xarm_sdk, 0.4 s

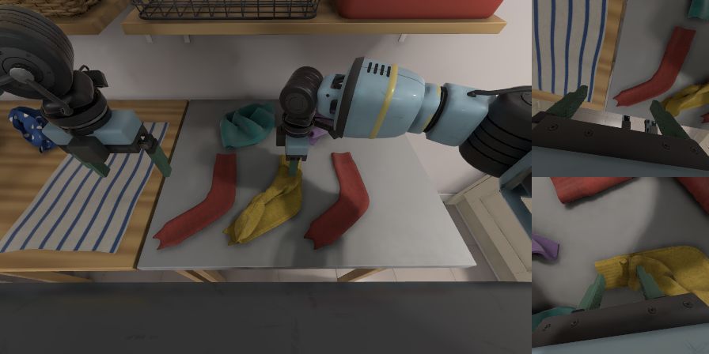R 535 -71 29, 0 -1 -100, -100 3 0, 55. L 420 250 152, 0 0 -100, 0 -100 0, 110. Base. Head 0 56. Camera 189 0 467, 56 0 -83, 0 -100 0
right.set_servo_cartesian([534.8, -70.7, 29.1, 179.8, -0.5, -91.7])
right.set_gripper_position(425)
left.set_servo_cartesian([420.5, 249.5, 151.9, 179.9, -0.2, 0.0])
left.set_gripper_position(850)
base.move(0.0, 0.0, 0.0)
head.move(-0.1, 55.9)

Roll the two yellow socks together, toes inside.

right.set_servo_cartesian([533.6, -70.0, 19.3, 179.8, -0.5, -91.7])
left.set_servo_cartesian([420.6, 249.4, 152.2, 179.9, -0.2, 0.0])
base.move(-0.2, -0.3, 0.0)
head.move(-0.2, 55.7)
